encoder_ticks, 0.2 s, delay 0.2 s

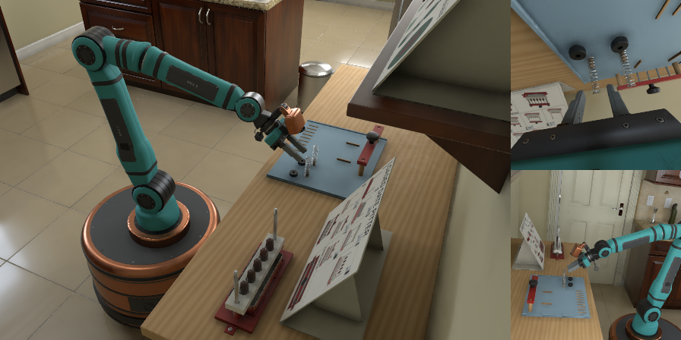R joints -25 -17 126 -15 19 18, 596 228 95, 76 26 -60, -32 95 0, 40. Base. Camera 1278 -783 948, -52 60 -61, 75 66 1
1765,1853,3478,1876,2263,2253,40,0,0,2048

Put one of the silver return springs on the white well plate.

1770,1887,3472,1867,2234,2260,40,0,0,2048
